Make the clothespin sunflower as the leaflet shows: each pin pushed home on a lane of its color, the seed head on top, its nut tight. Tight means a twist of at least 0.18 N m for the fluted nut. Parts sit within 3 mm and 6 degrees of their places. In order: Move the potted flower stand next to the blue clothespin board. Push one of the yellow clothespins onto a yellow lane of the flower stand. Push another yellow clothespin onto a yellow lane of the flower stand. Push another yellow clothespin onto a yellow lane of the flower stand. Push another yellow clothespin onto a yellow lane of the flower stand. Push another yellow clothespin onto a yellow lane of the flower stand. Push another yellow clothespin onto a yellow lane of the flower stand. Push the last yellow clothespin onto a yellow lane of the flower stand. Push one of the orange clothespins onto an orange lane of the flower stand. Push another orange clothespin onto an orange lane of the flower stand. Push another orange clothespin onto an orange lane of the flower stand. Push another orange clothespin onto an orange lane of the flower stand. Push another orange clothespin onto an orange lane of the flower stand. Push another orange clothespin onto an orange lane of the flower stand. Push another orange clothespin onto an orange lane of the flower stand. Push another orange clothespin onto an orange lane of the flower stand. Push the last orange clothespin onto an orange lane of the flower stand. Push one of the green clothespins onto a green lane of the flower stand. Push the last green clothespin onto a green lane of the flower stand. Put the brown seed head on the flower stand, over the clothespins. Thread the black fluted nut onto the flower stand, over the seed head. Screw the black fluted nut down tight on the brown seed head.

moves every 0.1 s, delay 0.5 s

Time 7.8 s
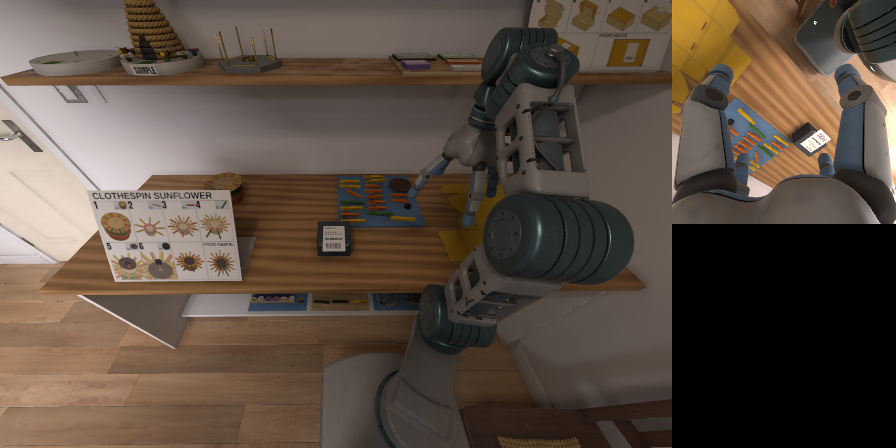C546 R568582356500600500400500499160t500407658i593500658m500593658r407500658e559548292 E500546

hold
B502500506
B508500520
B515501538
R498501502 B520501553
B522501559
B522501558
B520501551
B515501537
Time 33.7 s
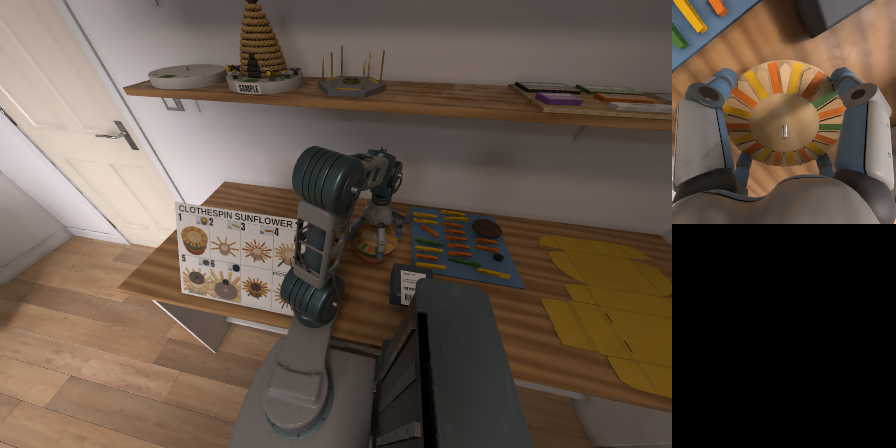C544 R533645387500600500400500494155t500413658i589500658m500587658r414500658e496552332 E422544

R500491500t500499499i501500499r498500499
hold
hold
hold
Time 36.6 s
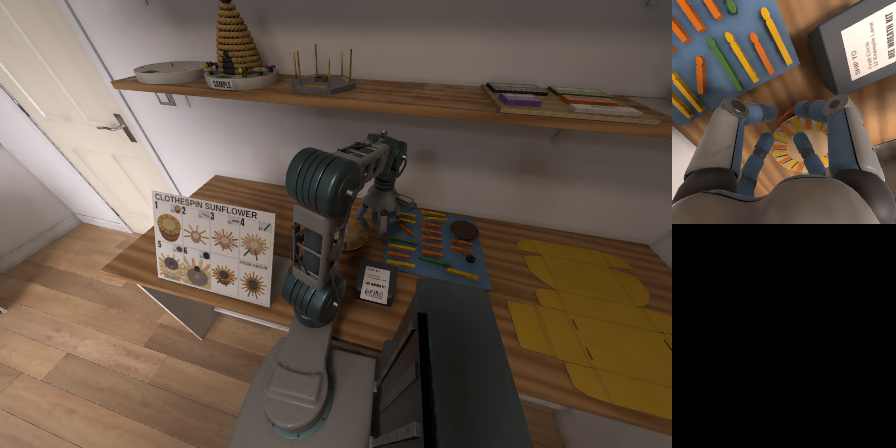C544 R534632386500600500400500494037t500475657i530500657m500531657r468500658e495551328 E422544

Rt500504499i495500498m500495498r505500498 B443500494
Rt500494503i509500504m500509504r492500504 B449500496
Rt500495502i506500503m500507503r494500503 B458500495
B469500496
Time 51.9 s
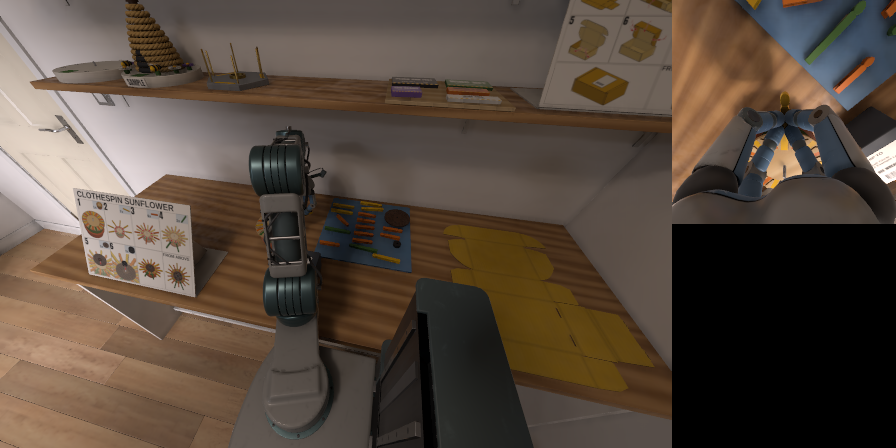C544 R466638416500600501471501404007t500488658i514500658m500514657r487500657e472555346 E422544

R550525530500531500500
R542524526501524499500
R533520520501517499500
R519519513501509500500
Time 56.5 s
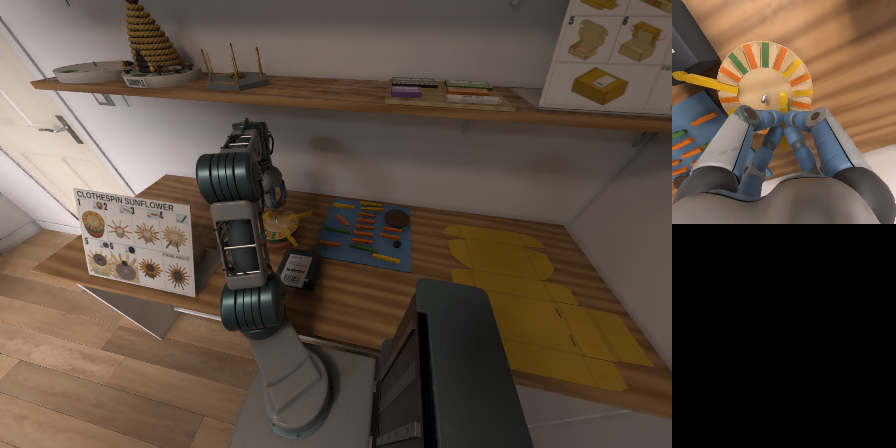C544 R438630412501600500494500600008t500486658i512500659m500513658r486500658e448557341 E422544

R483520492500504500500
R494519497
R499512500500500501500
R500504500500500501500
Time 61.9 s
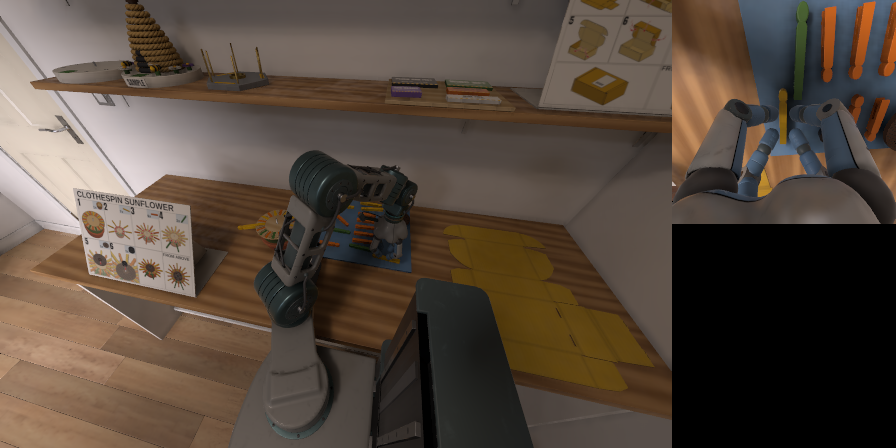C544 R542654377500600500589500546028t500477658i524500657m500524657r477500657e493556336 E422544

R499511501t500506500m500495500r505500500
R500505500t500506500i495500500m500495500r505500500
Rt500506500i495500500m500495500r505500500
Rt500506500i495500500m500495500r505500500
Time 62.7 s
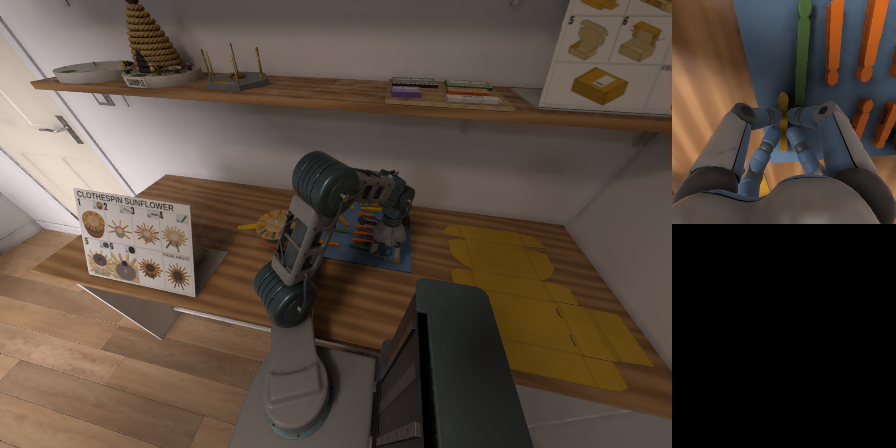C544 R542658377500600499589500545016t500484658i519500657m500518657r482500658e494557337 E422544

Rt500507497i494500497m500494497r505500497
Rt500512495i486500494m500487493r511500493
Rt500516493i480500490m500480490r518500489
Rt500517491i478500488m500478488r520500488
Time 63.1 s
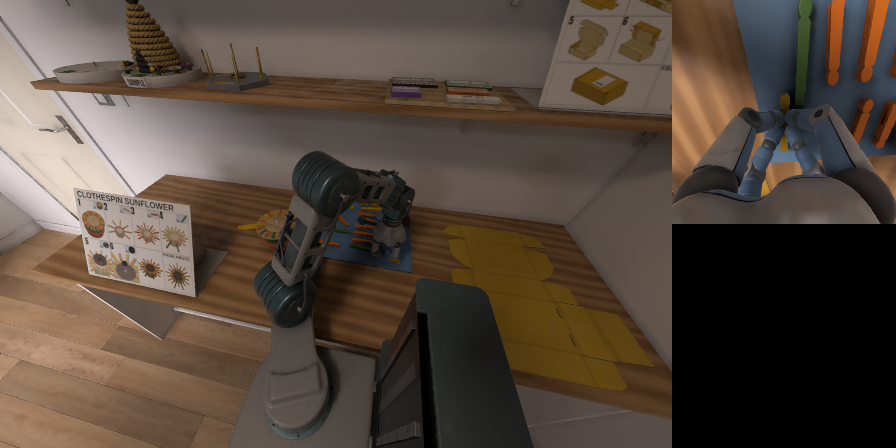C544 R542658377500600499589500545007t500488659i515500659m500515658r487500658e494557337 E422544

R500500500
R498490501
R494478502
R478471508
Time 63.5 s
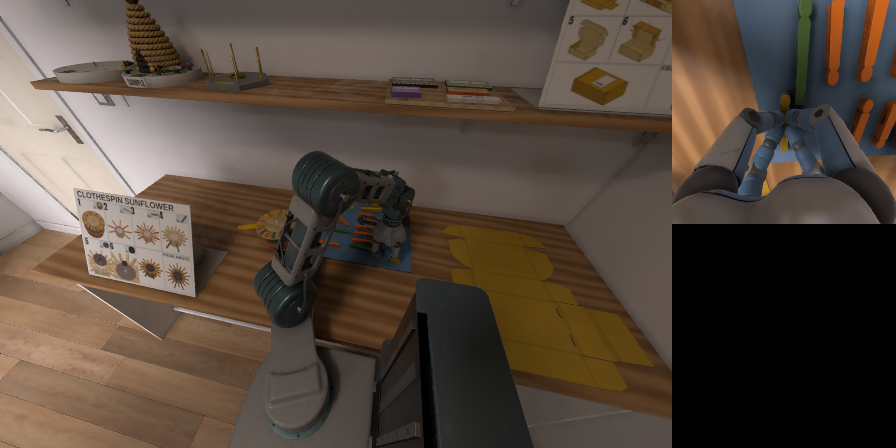C544 R542658377500600499589500545007t500489659i516500658m500515658r488500658e494557337 E422544

R460470514500501500500
R446474519500502500500
R441479520500503501500
R438483521500503501500
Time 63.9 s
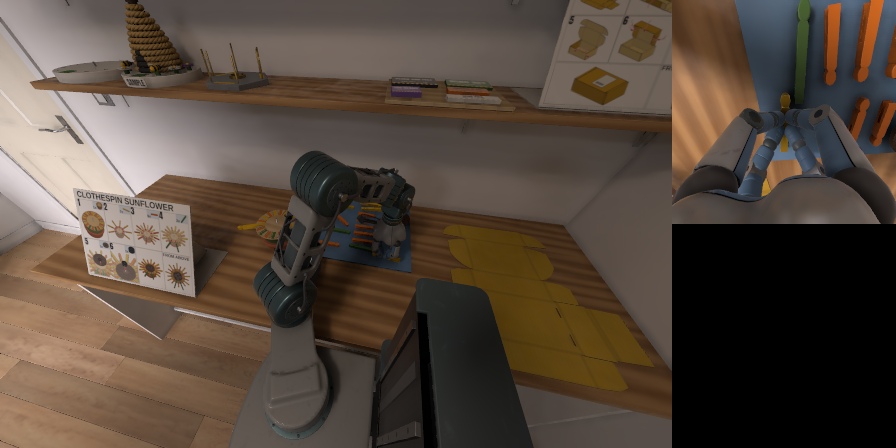C544 R541655377500600499589500545007t500489659i516500659m500515659r488500658e493557337 E422544

R437485522500504500500
R436487522500504500500
R437489522500503501500
R438491522500503501500
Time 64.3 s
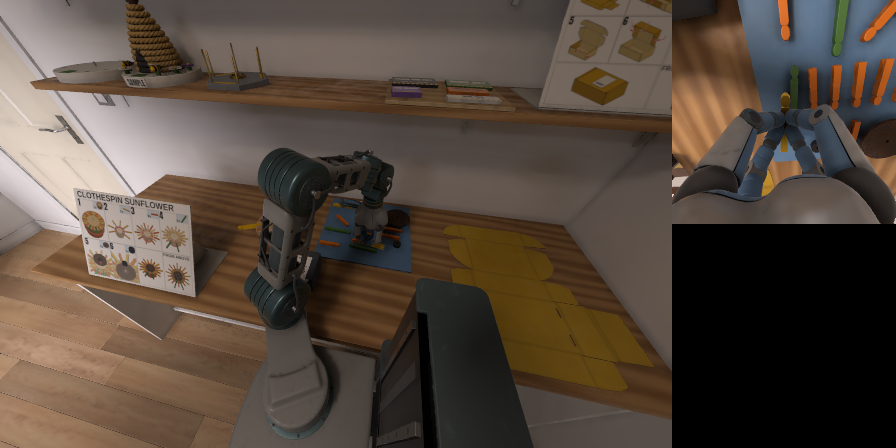C544 R523643384500600500590500543007t500489659i516500659m500515659r488500658e481553333 E422544

R437492523500504500500
R435493523500504500500
R435495522500503501500
R436497522500503501500
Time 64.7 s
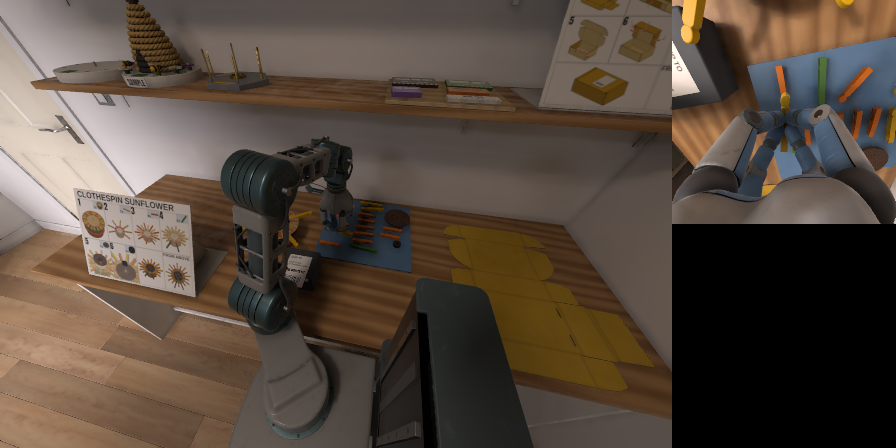C544 R496637393500600500592500538007t500489659i516500659m500515659r488500658e468552330 E422544

R436499522500503501500
R436500523501503500500
R436501523501504500500
R436500522501503501500
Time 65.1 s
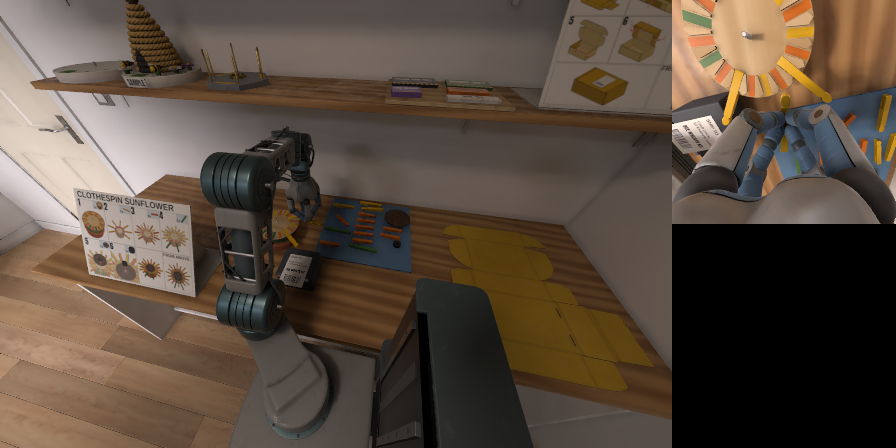C544 R468634403501600499594500533007t500489659i516500659m500515659r488500658e458553333 E422544

R439501522501502501500
R447504519
R459510515
R476515509
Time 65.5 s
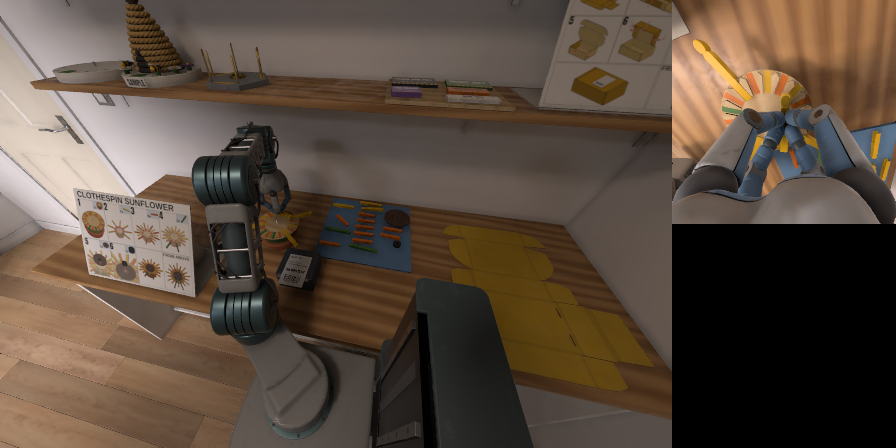C544 R440633413501600499596500528007t500489659i516500659m500515659r488500658e448558341 E422544

R491518505
R499512502
R502504501500501500500
hold
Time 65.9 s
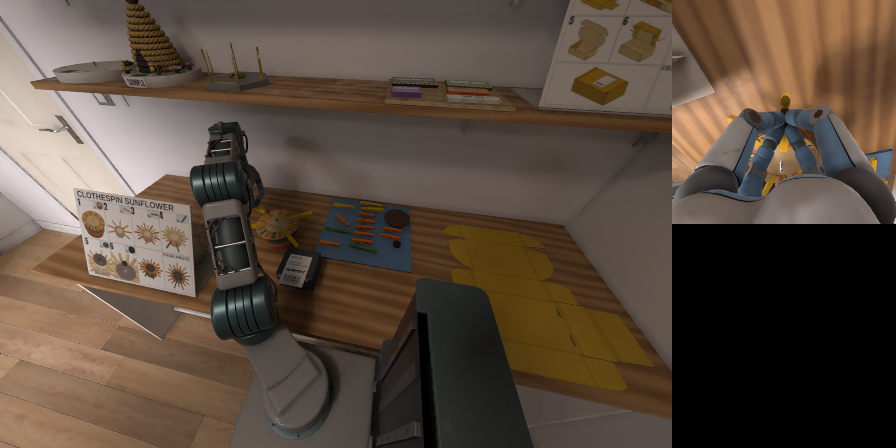C544 R415634421500600499597500525007t500489659i516500659m500515659r488500658e438568351 E422544

hold
R502500500500499501500t500515491i480500489m500480489r518500489
R503500498500499502500t500513493i482500491m500483491r515500492
R505500496t500512494i485500493m500485493r513500493
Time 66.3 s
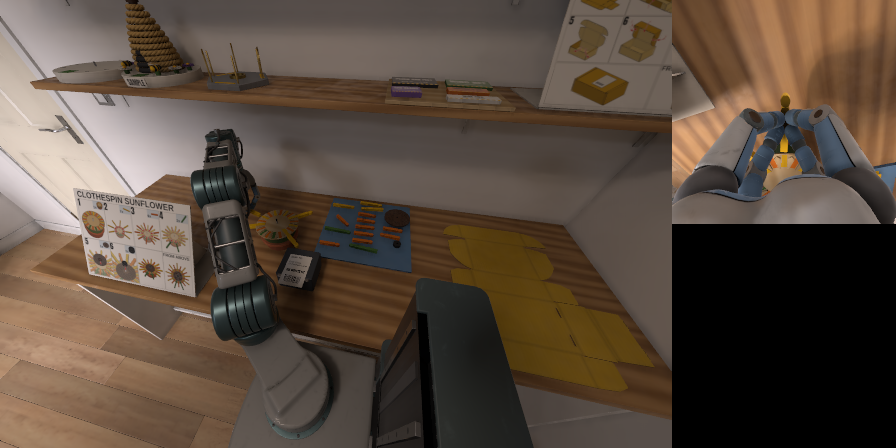C544 R411640423500600499597500525007t500489659i516500659m500515659r488500658e434572355 E422544

R507499495t500511495i486500494m500486494r512500494
R509500494t500510495i487500494m500487494r510500495
R512500493i488500494m500488494
R512499493i489500494m500489494r509500495
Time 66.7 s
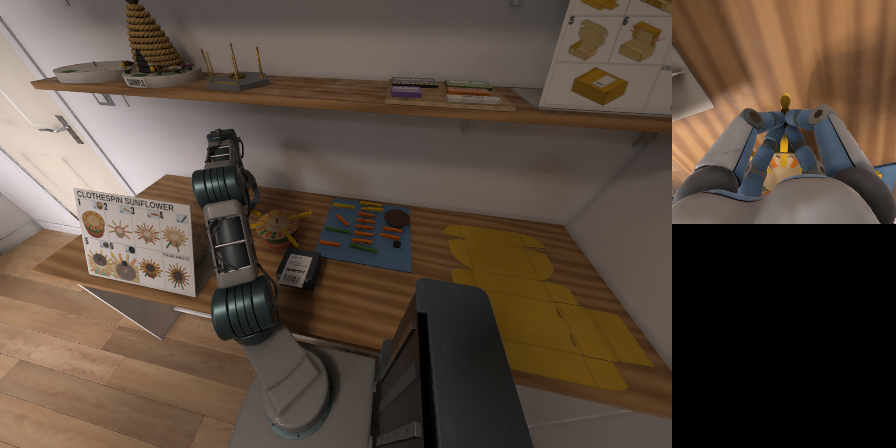C544 R412640423499600499597501525007t500489659i516500659m500515659r488500658e435572355 E422544

R512500493t500509495
R511500493i489500495m500490495r508500496
R509499495t500509496
R506500497i490500495
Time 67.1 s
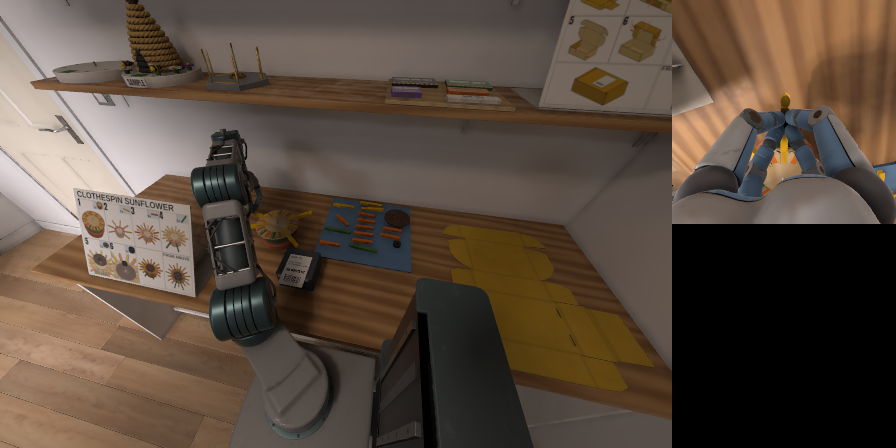C544 R415640421498600499597502525007t500489659i515500659m500515659r488500658e437570353 E422544

R503500498
hold
hold
hold
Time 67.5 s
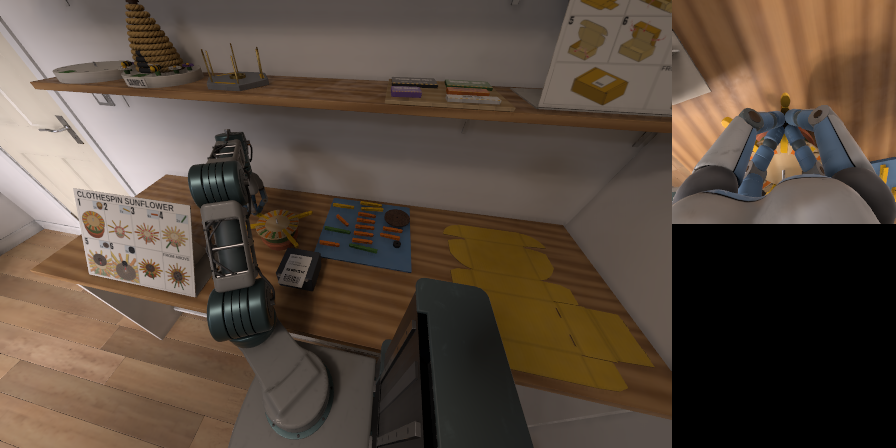C544 R420640418498600500597502525007t500489659i515500659m500515659r488500658e438566349 E422544

R500499500t500507496i492500496m500492496r506500497
R501497500t500499497i498500497m500499497r499500498
R502489500t500490498i505500498m500506498r492500499
R507482501t500488499i508500499m500509499r489500499
R521485505500499500500t500489500
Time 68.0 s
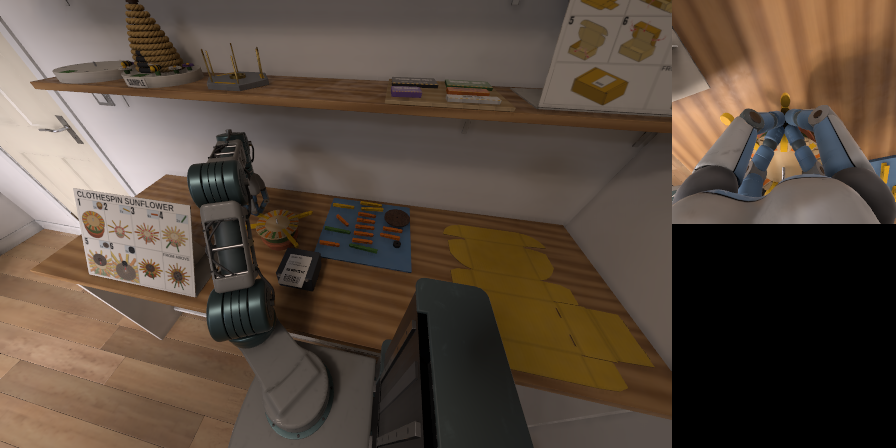C544 R421640417498600499597502525007t500489659i515500659m500515659r488500658e439565348 E422544

R536494509500498500500t500495500
R551500513501496500500
R559502515501493499500
R562504515501492499500
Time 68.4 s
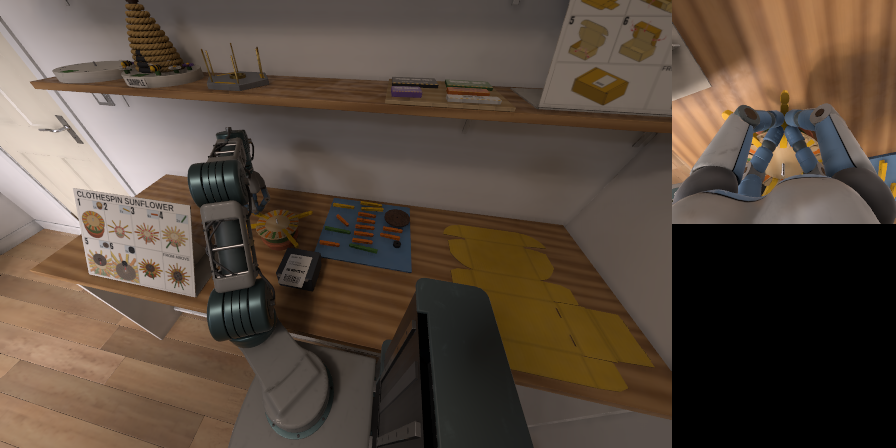C544 R422637417499600499597502525013t500484657i516500657m500516657r484500657e440565348 E422544

R562506515501492499500
R562507515501492499500
R561508515501492499500
R561509515501492500500
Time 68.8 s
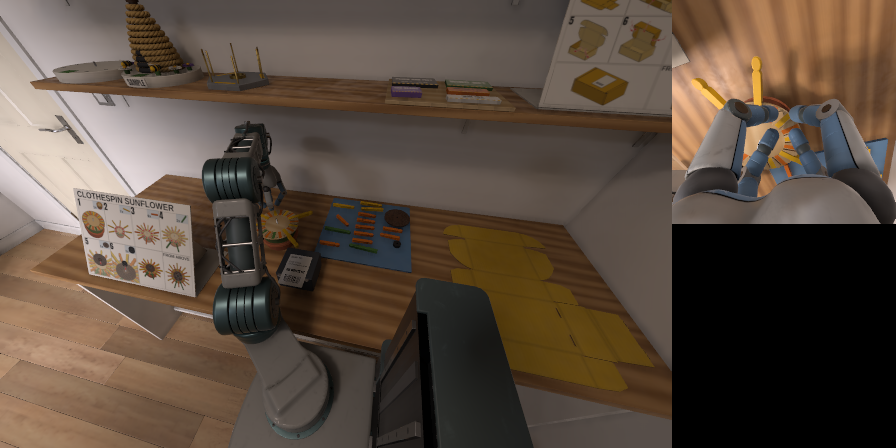C544 R439635421499600500595501530028t500477657i523500658m500523657r477500657e446564349 E422544

R562510515501491500500
R562510515502491499500
R561511515502492499500
R561511515502492499500
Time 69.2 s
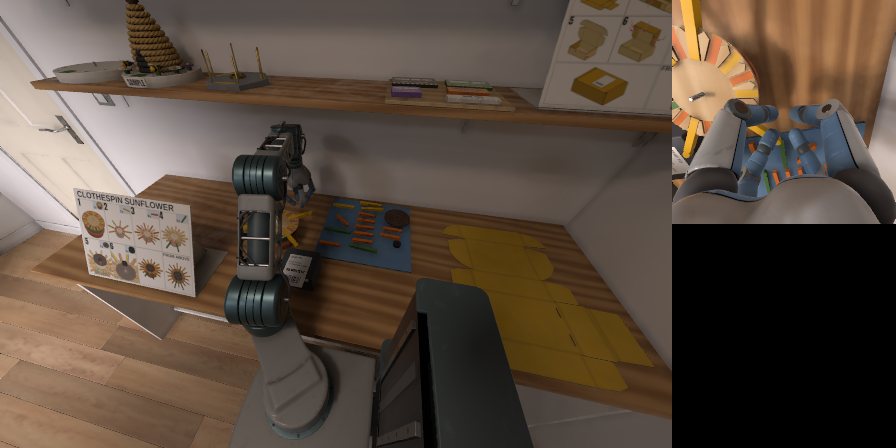C544 R466637428500600501591500541028t500477657i523500658m500523657r476500657e459565355 E422544

R562512515501492500500
R561513515501493500500
R559513515502494500500
R552514513502495500500
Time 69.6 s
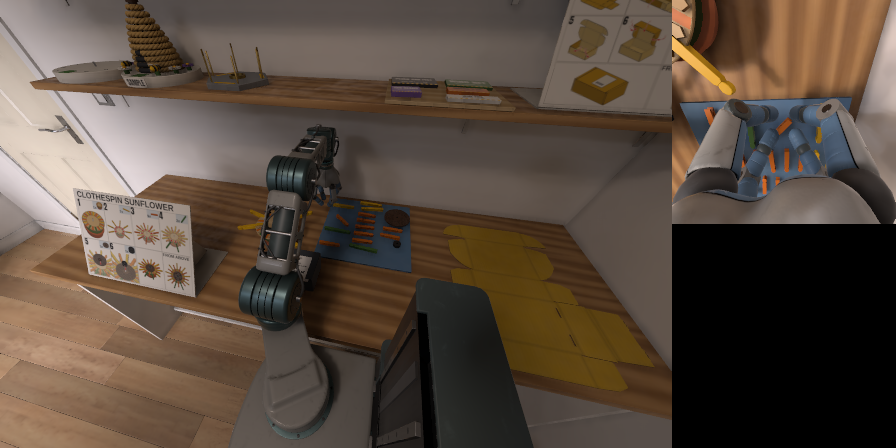C544 R492642435500600503585499553028t500477657i523500658m500523657r476500657e474570362 E422544

R545514511
R532514508e543530505
R521513504501500500500e532525500
R509508502e516514498
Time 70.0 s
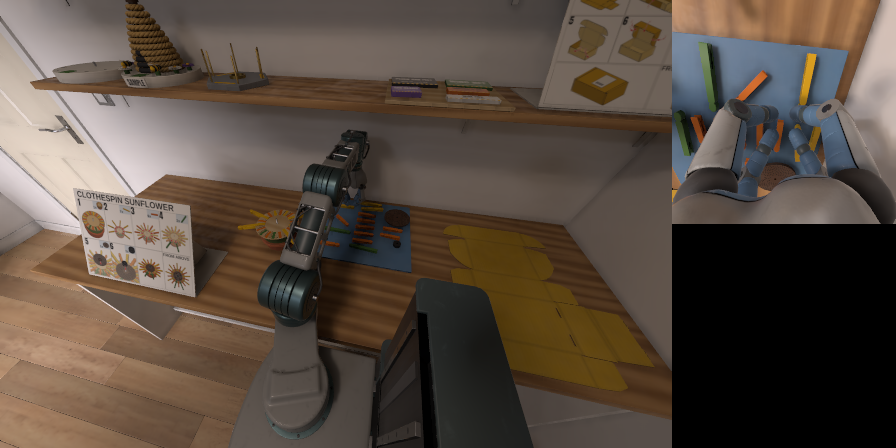C544 R519647441500600504578498562028t500477657i523500658m500523657r476500657e492580370 E422544

Re506504498
hold
R500499500500500500500
hold
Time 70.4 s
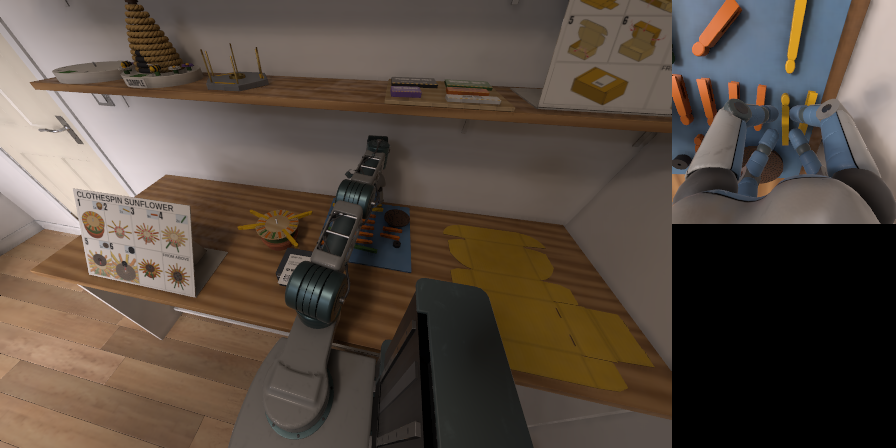C544 R536653445500600505576497565028t500477657i523500658m500523657r476500657e512594374 E422544

hold
hold
hold
R500507501t500505500i495500500m500495500r504500500e499499501
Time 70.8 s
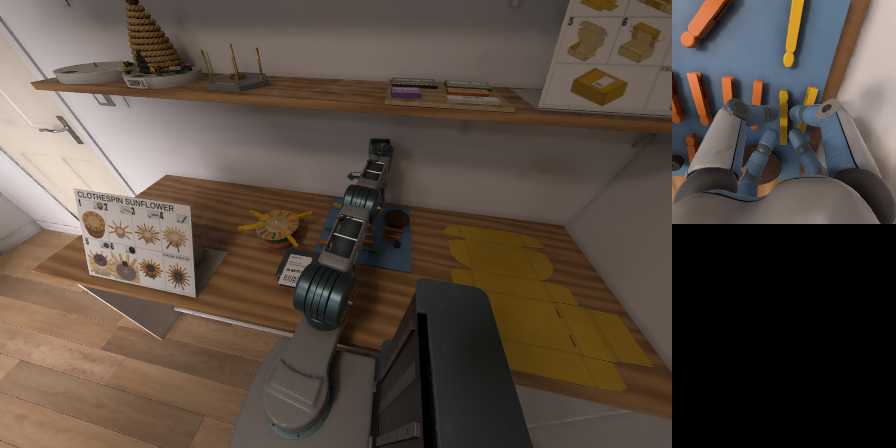C544 R538655445500600505576496565028t500477657i523500658m500523657r476500657e517598374 E422544

R500513501e493495502
R500511500t500505500i495500500m500495500r504500500e493494502
R499504501t500505500i495500500m500495500r504500500e496497502
R500501501500501500500t500505500i495500500m500495500r504500500e499500501
Rt500505500i495500500m500495500r504500500e499501501
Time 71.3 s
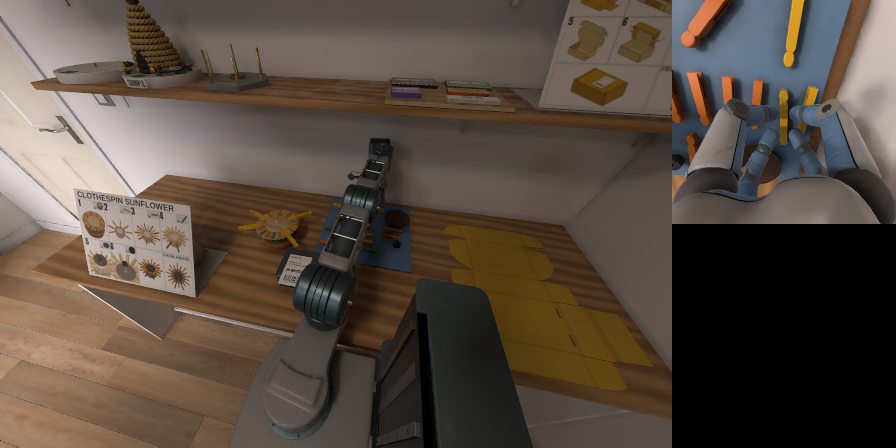C544 R538655445500600505576496565028t500477657i523500658m500523657r476500657e516598374 E422544

Rt500505500i494500500m500495500r504500500
Rt500505500i494500500m500495500r504500500
Rt500501500i499500500m500495500r504500501
Rt500500499i500500499m500499499r504500500
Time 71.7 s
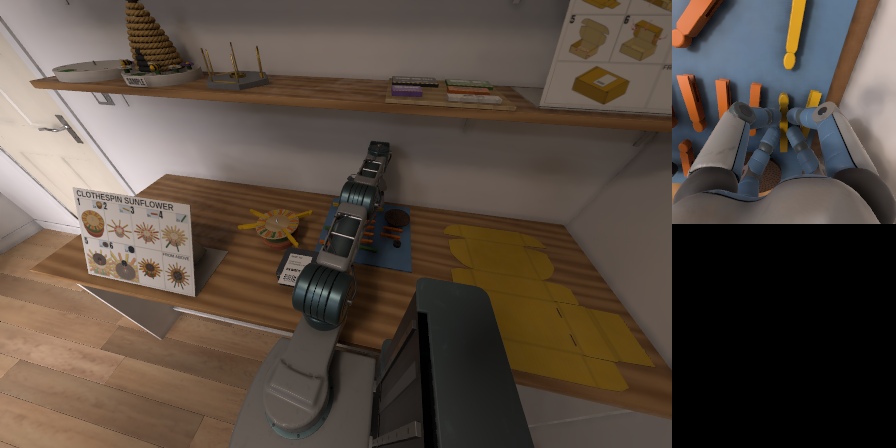C544 R538658446500600505576497565017t500482657i518500658m500518658r481500657e515596374 E422544

Rt500505497i492500496m500494497r504500498
Rt500510496i485500493m500487493r510500494
Rt500514493i479500489m500481489r517500489
Rt500515492i478500487m500480488r518500489
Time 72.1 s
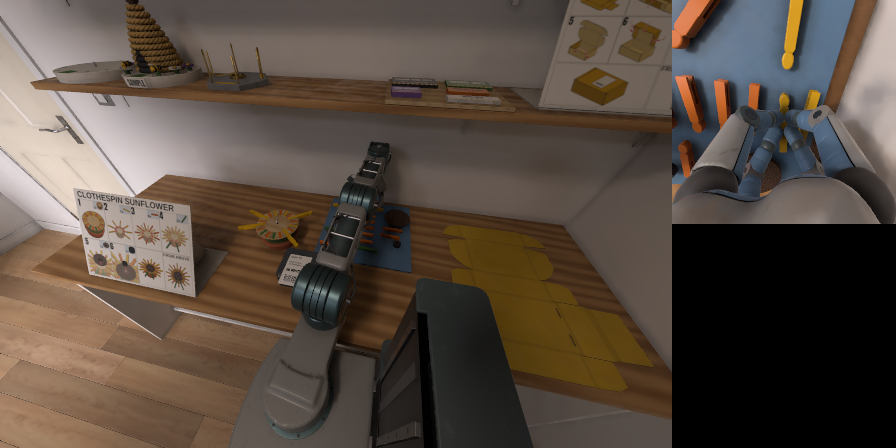C544 R537658446500600505576497565007t500487658i514500659m500513658r485500657e514596375 E422544

R500500500i478500487
R499491499
R495481498
R478474499500502500500
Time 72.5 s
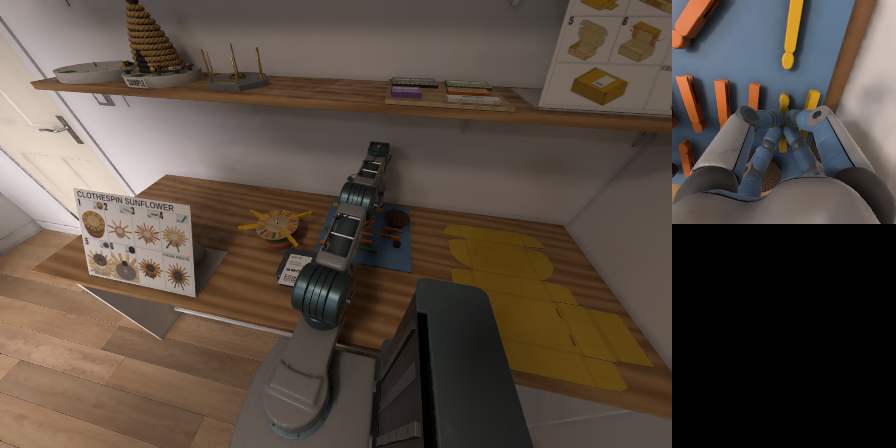C544 R537658446500600505576497565007t500487658i514500659m500513658r486500658e514596375 E422544

R458473498500506500500e474463494
R443475497500514500500e464458491
R439476495500521500500e460465490
R435479496499523500500e458475492
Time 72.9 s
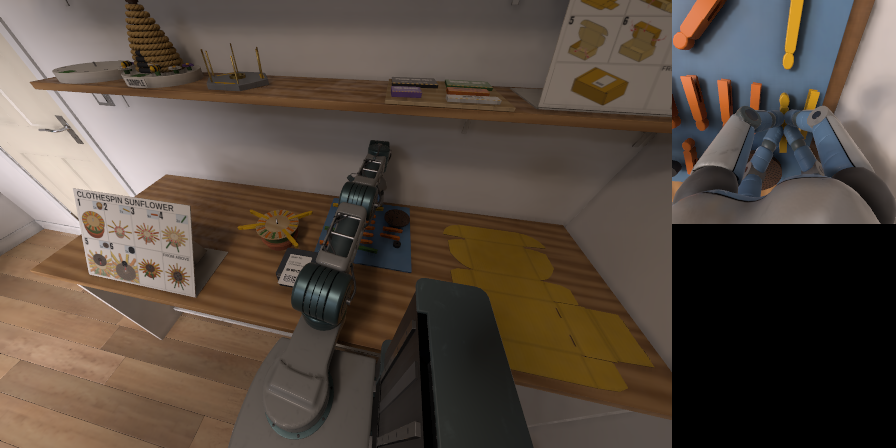C544 R537656446500600505576497564007t500487658i514500659m500513658r486500658e514596374 E422544

R433482496499524500500e458481494
R433485495499525500500e459486495
R433487495500525500500e459491497
R433489496500524500500
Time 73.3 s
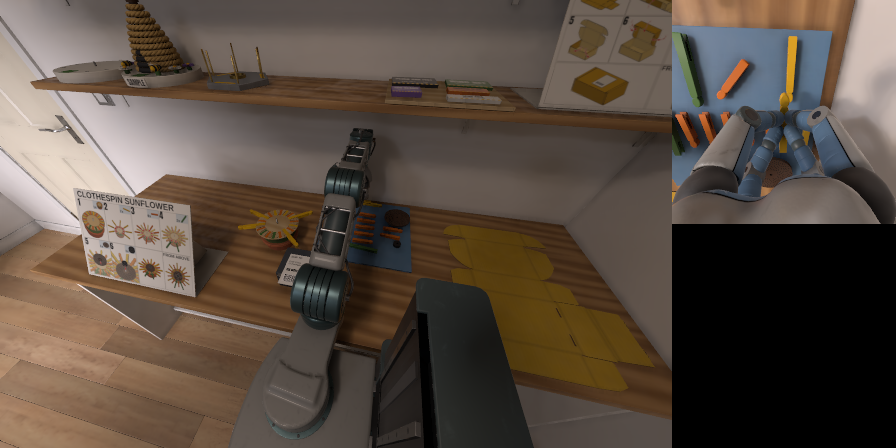C544 R518645445500600505585497552007t500487658i514500659m500513658r486500658e505583372 E422544

R433492496499524500500
R436495496499523500500
R439499495500521500500e451510502
R450500495501517501500e463503499
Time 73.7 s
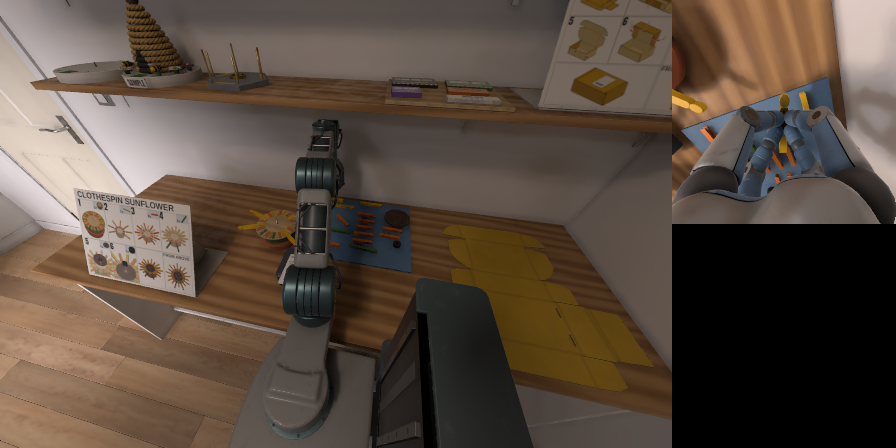C544 R490638443502600504598497518007t500487658i514500659m500513658r486500658e487573368 E422544

R470501496500509500500e483499495
R492501497500503500500e497497497
R502499501
hold
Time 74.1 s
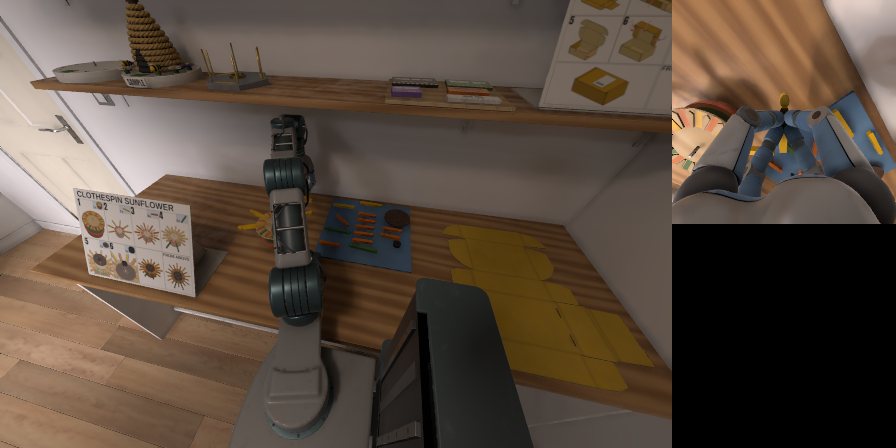C544 R462634441503600503598498483007t500487658i514500659m500513658r486500658e468574369 E422544

hold
R500500500
hold
R500500500500501500500
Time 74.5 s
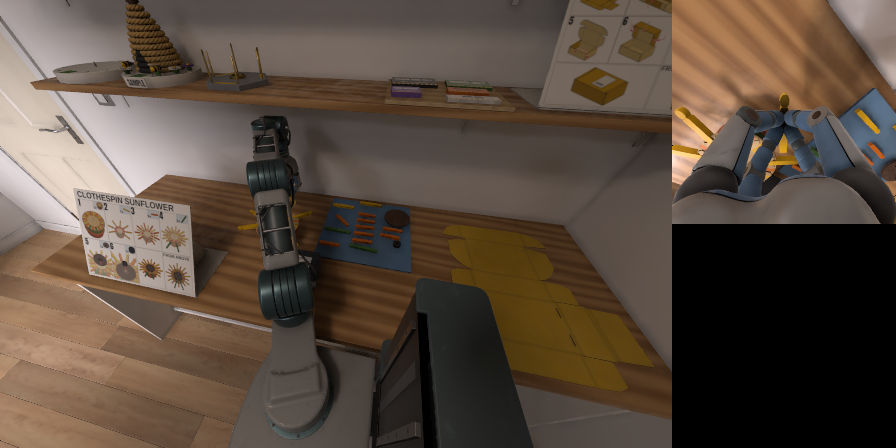C544 R451634440503600503596498470007t500487658i514500659m500513658r486500658e458574368 E422544

R504500499500511500500
R509501497499524501500
R512504497499536501500
R513508496499544501500
R509513497499542500500
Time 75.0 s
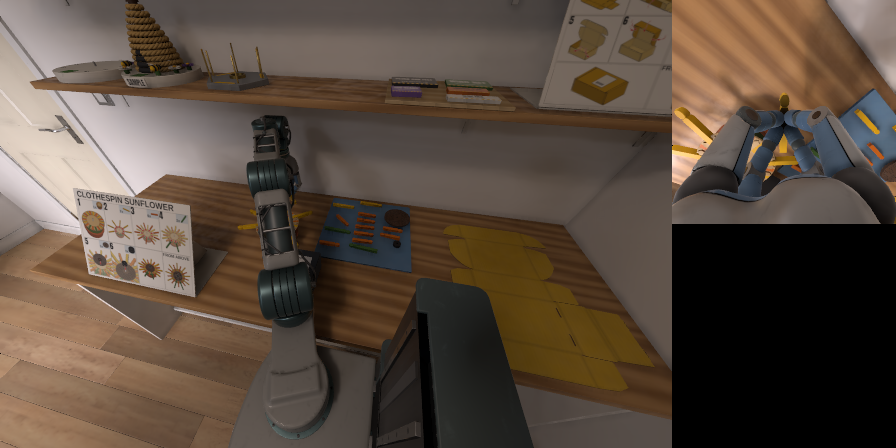C544 R451634440503600503596499471007t500487658i514500659m500513658r486500658e458575368 E422544

R504516498498535499500
R502513498499522499500
R500505499500508499500
hold
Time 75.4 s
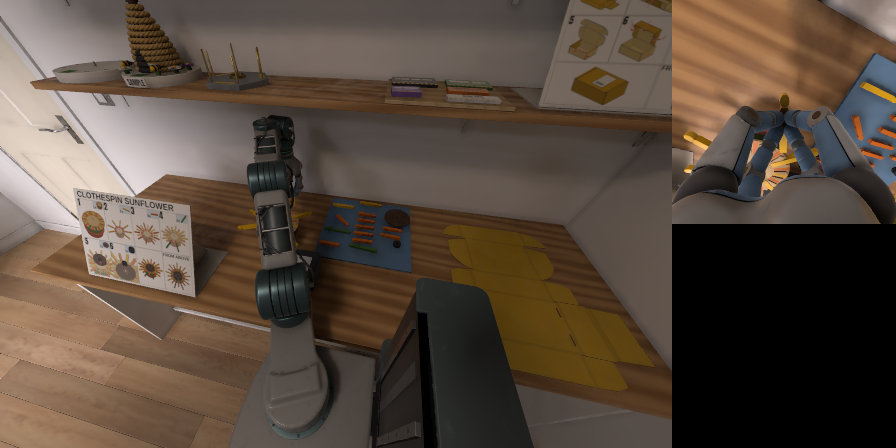C544 R455635439502600501576499435007t500487658i514500659m500513658r486500658e458577369 E422544

R501500499
hold
hold
R499500498
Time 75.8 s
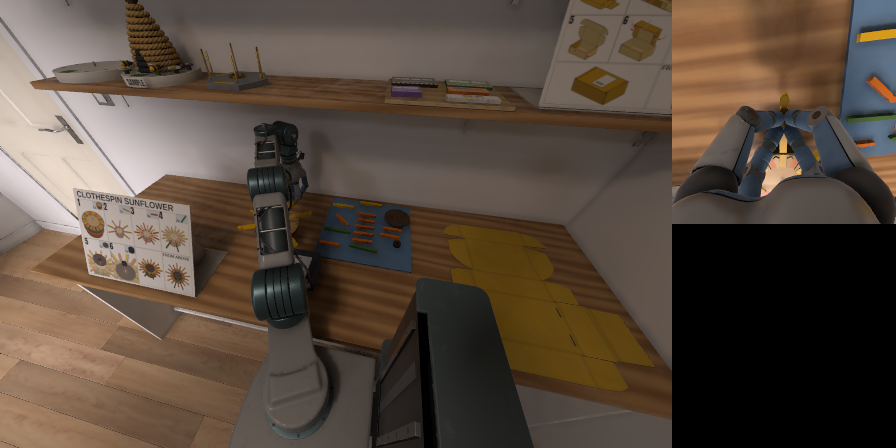C544 R457640439502600499542498409007t500487658i514500659m500513658r486500658e456582372 E422544

R498500496500499500500t500512494i481500490m500483491r515500492
R496501494500499499500t500511494i484500491m500485492r512500493
R496501492t500510495i485500492m500487493r510500494
R496500489t500509496i487500493m500488494r509500495
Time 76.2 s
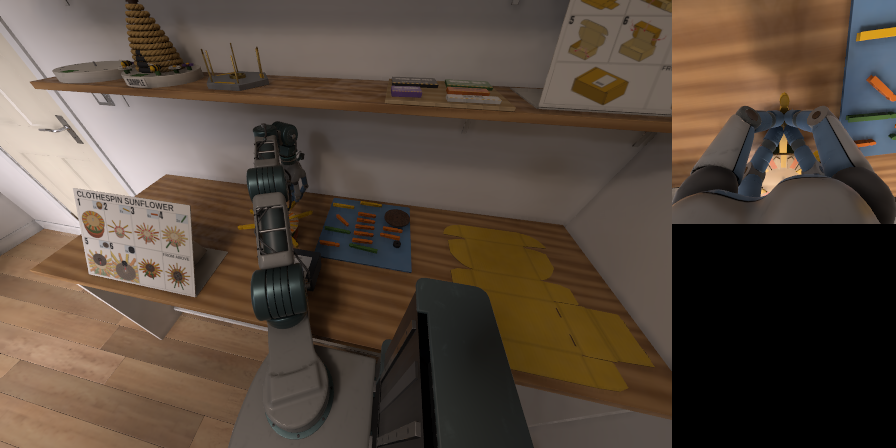C544 R457640439503600499542498409007t500487658i514500659m500513658r486500658e455582372 E422544

R495500488500500499500t500508496i488500494m500489495r508500496
R495500487499500498500m500490495
R493500485t500507496i489500494r507500496
R495500487500500499500t500507497i489500495
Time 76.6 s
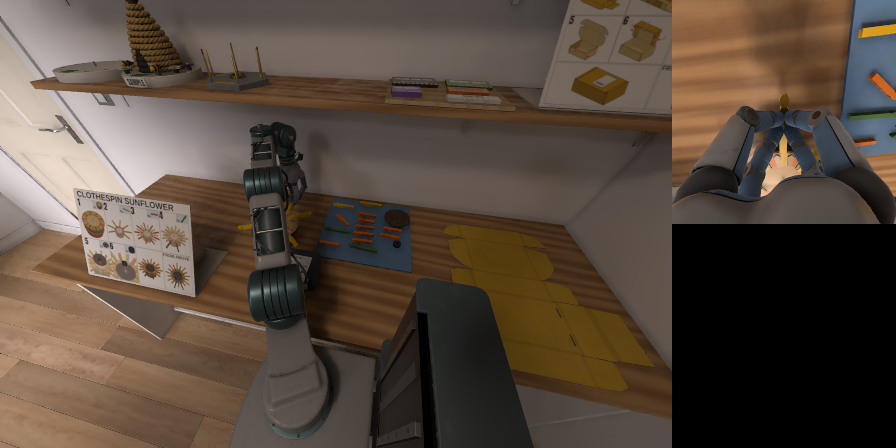C544 R456641437503600499543498410007t500487658i514500659m500513658r486500658e453582372 E422544

R495500489500500499500m500491496r506500497
R497500492i490500495
R498501496
R499501498
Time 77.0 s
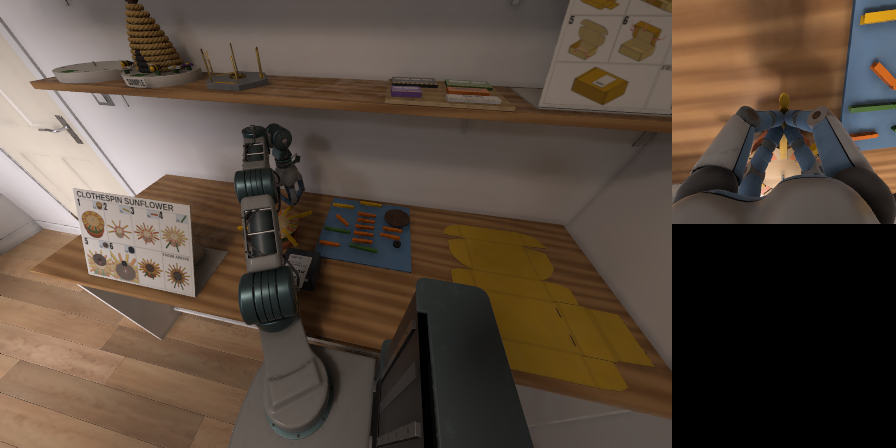C544 R454640432505600499543497410007t500487658i514500659m500513658r486500657e448582370 E422544

hold
hold
hold
R500499500t500505497i492500496m500493496r504500498
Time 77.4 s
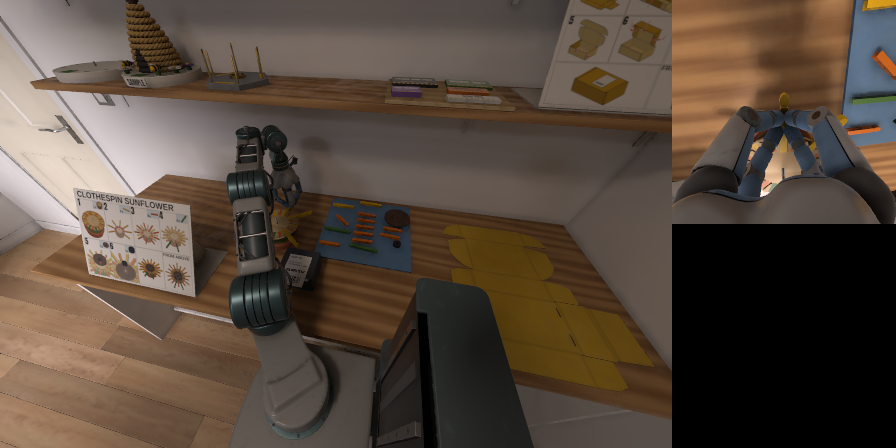C544 R452640428505600500543497410007t500487658i514500659m500513659r486500657e444582368 E422544

R500497500t500499498i499500497m500500497r499500499
R501489501t500492499i507500498m500508499r493500500e503487493
R504482502500498500500t500490499i510500498m500510499r491500500
R514486504500493501500t500491500i510500500
R527497510500485502500
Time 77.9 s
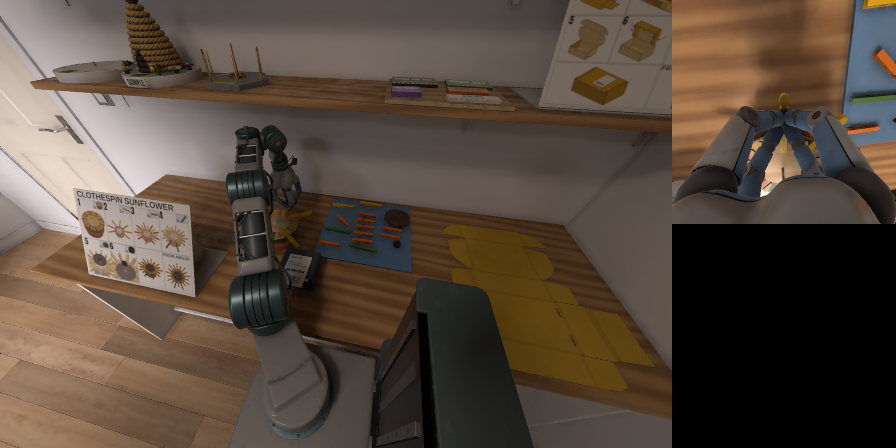C544 R452640428506600499543497410007t500487658i514500659m500513659r486500657e444582368 E422544

R537506515499472502500
R543510518499461501500
R546512519499456501500
R546512519500455501500
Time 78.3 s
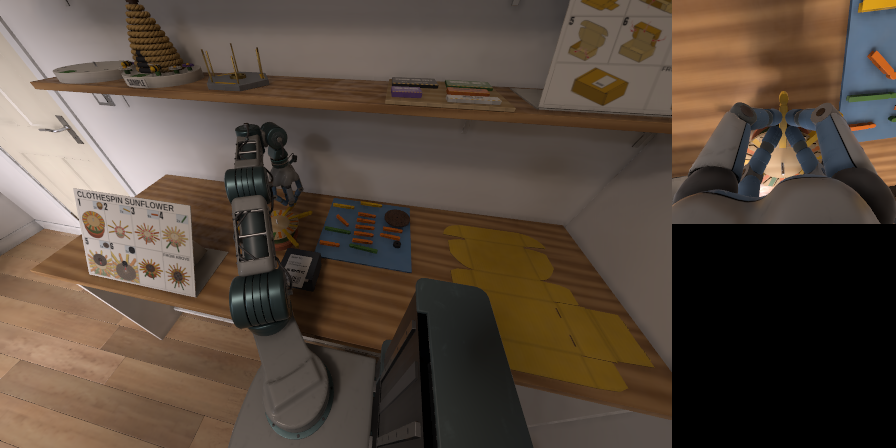C544 R453637428506600499544496410018t500481657i518500657m500518657r481500657e446577366 E422544

R546512519500455502500i499500500
R546513518500455502500
R547513519501455501500
R545513519501456501500
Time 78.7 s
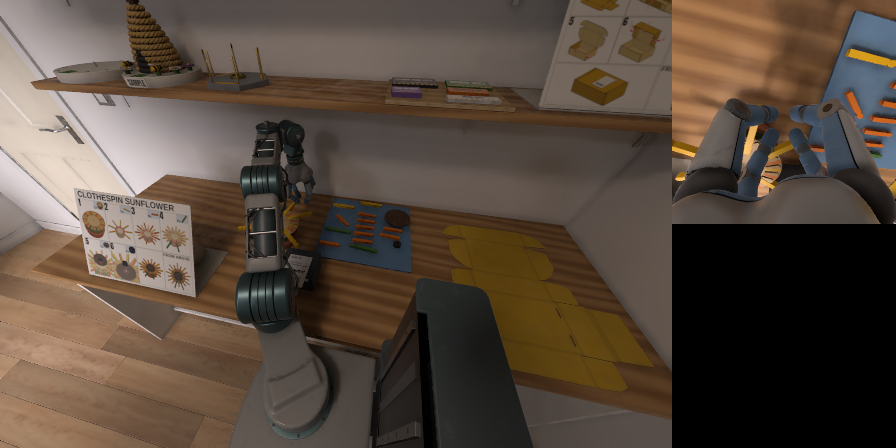C544 R467638434504600499575496434027t500476657i524500657m500523657r477500657e455579369 E422544

R543515518501462501500
R540516517501471501500
R528516514501484501500
R518514509
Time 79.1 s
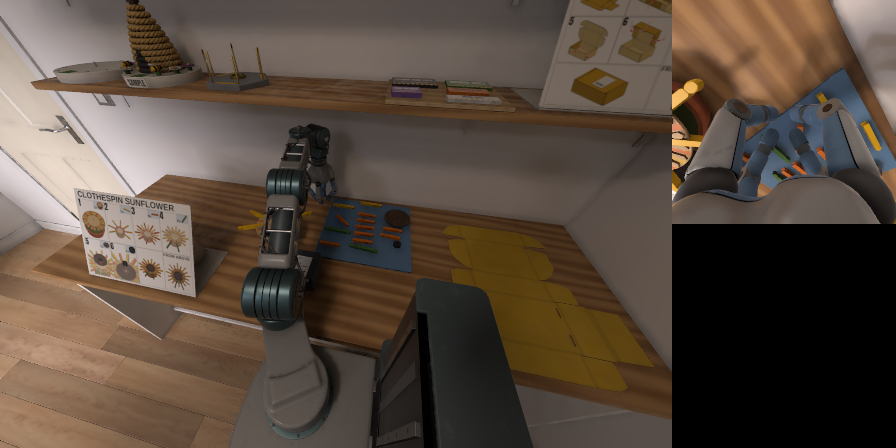C544 R487644441502600500600498495028t500476657i524500657m500523657r477500657e469585374 E422544

R507508505
hold
hold
R500500501500500500500
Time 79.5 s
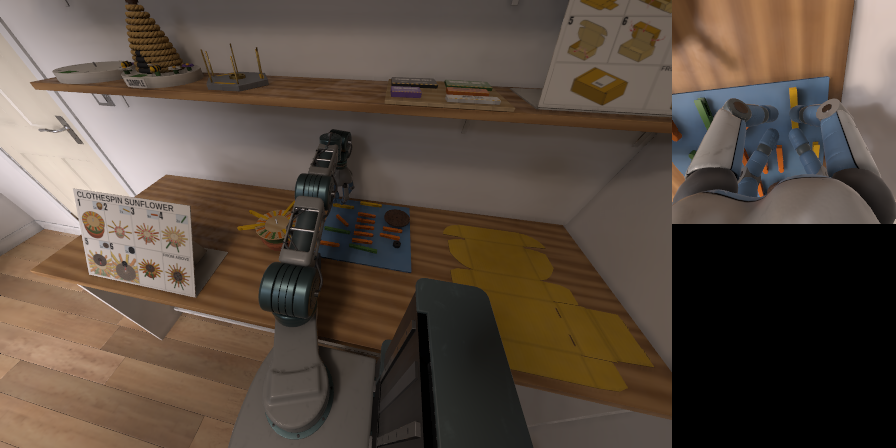C544 R505651448501600501587498549028t500476657i523500657m500523657r477500657e487592378 E422544

hold
hold
R501506500t500504500i496500500m500496500r504500500
R501512500e495516503
